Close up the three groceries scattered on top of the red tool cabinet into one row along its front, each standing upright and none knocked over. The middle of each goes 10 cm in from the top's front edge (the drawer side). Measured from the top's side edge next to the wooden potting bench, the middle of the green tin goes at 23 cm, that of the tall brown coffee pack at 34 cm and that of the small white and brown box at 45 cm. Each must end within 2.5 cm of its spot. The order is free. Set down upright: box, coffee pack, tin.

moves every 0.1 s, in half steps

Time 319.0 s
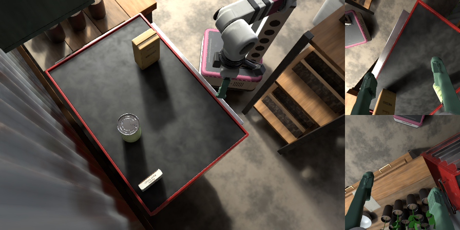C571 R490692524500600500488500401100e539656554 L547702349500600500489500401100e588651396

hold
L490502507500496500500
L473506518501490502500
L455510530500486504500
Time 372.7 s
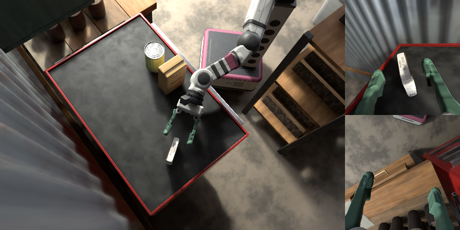C571 R490730524500600500489500401100e539694554 L514738309463528411408500539070e580727399

L495540491
L498530492
L499520494
L499514498
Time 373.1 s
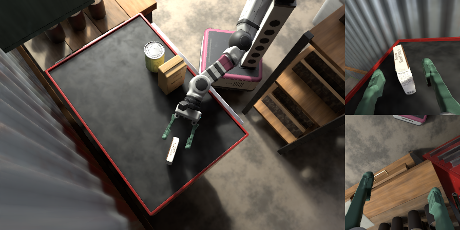C571 R490730524500600500488500401100e539694554 L513745308463528411408500539070e574731402

L500506500
hold
hold
L500500500500500500460
L500500500500500500460
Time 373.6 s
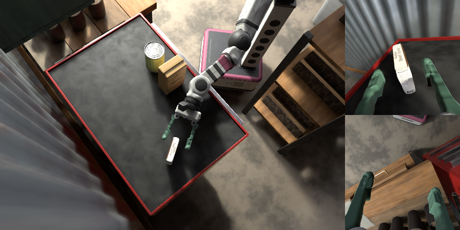C571 R490730524500600500488500401100e539694554 L513745308463527411408500539070e573731403

L500500500500500500460
L501500502500500500460
L501498502500500500460
L502498499500500500460
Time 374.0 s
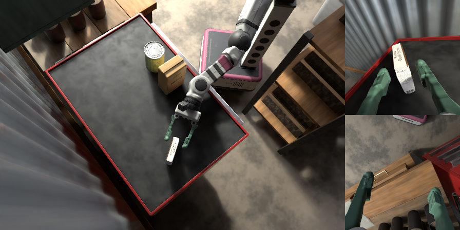C571 R490730524500600500488500401100e539694554 L513745308463528411408500539045e574731403

L500498500500500500460
L500500500500500500464
hold
hold
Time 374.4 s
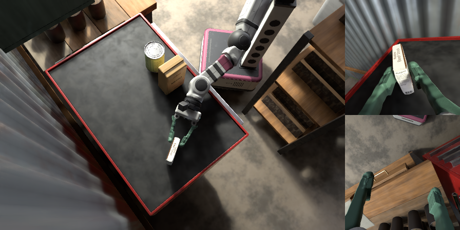C571 R490730524500600500488500401100e539694554 L513745308463527411408500539023e573731403

hold
hold
R500496500 L501496502
R500486500e500486500 L501486502e504488498
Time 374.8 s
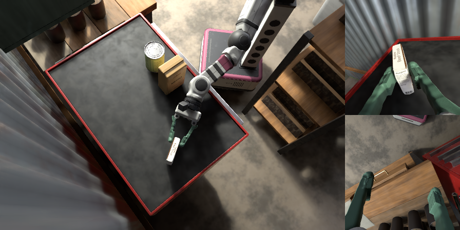C571 R490730524500600500488500401100e539694554 L513745308463528412408500539023e574731403

R501472502e498474501 L500470500e500470500
R501458502e500460500 L500456500e500460500
R501450502e502446499 L501446502e504456495
R501454502e502452499 L501450502e505458497
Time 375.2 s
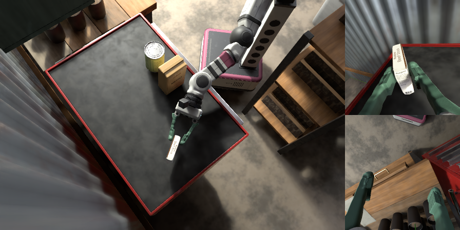C571 R490722524500600500488500401100e539685554 L513736308463528412408500539023e574723402

R501460502e500460500 L501460502e504462498
R500466500e500466500 L500466500e501464502
R500466500e500466500 L500464500e500464500
R500464500e500464500 L500462500e502464499
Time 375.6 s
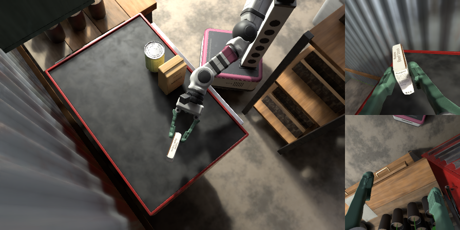C571 R490713524500600500488500401100e539677554 L513728307463528412408500539023e574715402

R501462502e500464500 L501462502e502464499
R501462502e500464500 L501462502e502462499
R501466502e498466501 L501464502e500462500
R501466502e498466501 L501464502e500462500
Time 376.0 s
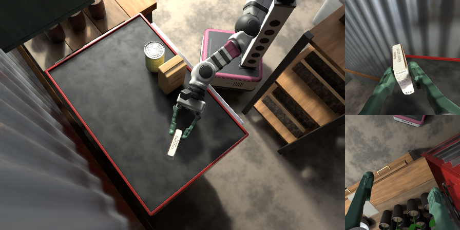C571 R490705524500600500488500401100e539668554 L513720308463528412408500539023e574706402

R500470500e498472501 L500468500e497464504
R500482500e498484501 L500480500e496474505
hold
hold
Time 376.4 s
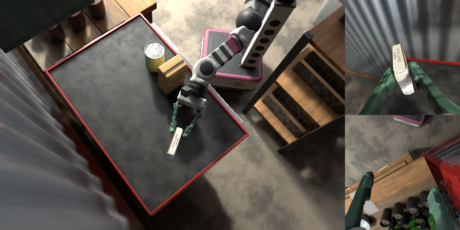C571 R490701524500600500488500401100e539665554 L513715308463528412408500539023e573701403

hold
hold
hold
L503508510498504501500
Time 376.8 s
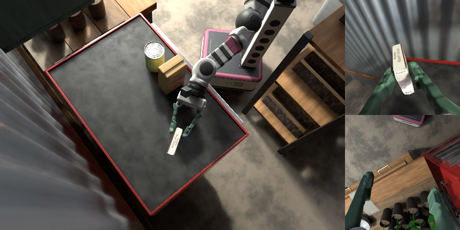C571 R490701524500600500488500401100e539665554 L513716307463528412408500539023e573701403

R501498502 L504522521498508501500
L508534529500514500500
L512542541500518500500
L519546558500522500500
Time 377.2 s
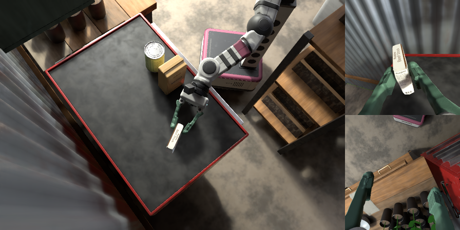C571 R490701524500600500488500401100e539664554 L515723314454527415412500547023e586705400

L526548572500526500500
L531546581502526499500
L532540585502524499500
L532534580500522500500
